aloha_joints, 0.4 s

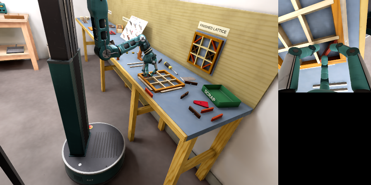R joints -31 -3 110 -34 -79 -130, 399 111 899, 6 -3 -100, -93 36 -7, 30, tips 0 -23 152, 20 12 153, -20 12 153. Torso joints 787. Base. Camera 217 -885 1393, 11 83 -55, 99 -7 10
[-0.540, -0.045, 1.921, -0.593, -1.386, -2.271, 0.21, 0.000, -0.023, 0.152, 0.020, 0.012, 0.153, -0.020, 0.012, 0.153, 0.787, 0.000, 0.000, 0.000]

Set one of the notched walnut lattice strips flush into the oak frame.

[-0.314, 0.073, 1.868, -0.522, -1.401, -2.392, 0.20, 0.000, -0.023, 0.152, 0.020, 0.012, 0.152, -0.021, 0.011, 0.153, 0.787, 0.000, 0.000, 0.000]
